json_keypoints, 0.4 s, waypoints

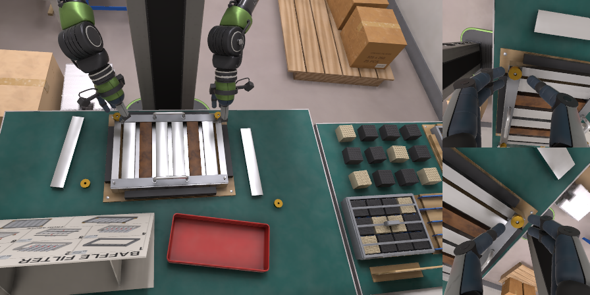R 268 -150 75, 0 0 -100, -75 -66 0, 37, tips 0 -27 145, 12 27 146, -12 27 146. L 265 158 75, 0 0 -100, 100 7 0, 37, tips 0 27 145, 12 -27 146, -12 -27 146. Base. Camera 787 3 877, -44 16 -88, 9 99 14
{"right": {"points": [267.5, -150.7, 195.4, 289.2, -131.6, 75.5, 246.5, -169.3, 75.3], "thumb": [0.0, -27.2, 144.8], "index": [11.5, 27.2, 146.1], "middle": [-11.5, 26.5, 146.3]}, "left": {"points": [265.2, 157.8, 195.1, 293.4, 160.1, 75.1, 236.8, 156.3, 75.1], "thumb": [0.0, 27.0, 145.0], "index": [11.5, -26.6, 146.4], "middle": [-11.5, -27.0, 146.3]}, "base": [0.0, 0.0, 0.000]}

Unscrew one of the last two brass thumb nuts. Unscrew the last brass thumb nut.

{"right": {"points": [268.5, -150.8, 175.1, 291.1, -131.8, 55.2, 246.6, -169.3, 55.0], "thumb": [0.0, -28.6, 145.6], "index": [11.5, 26.8, 147.0], "middle": [-11.5, 27.0, 147.2]}, "left": {"points": [264.0, 157.1, 174.8, 293.0, 159.4, 54.8, 234.7, 155.5, 54.9], "thumb": [0.0, 28.4, 144.9], "index": [11.5, -27.1, 146.3], "middle": [-11.5, -27.5, 146.2]}, "base": [0.1, 0.0, 0.000]}
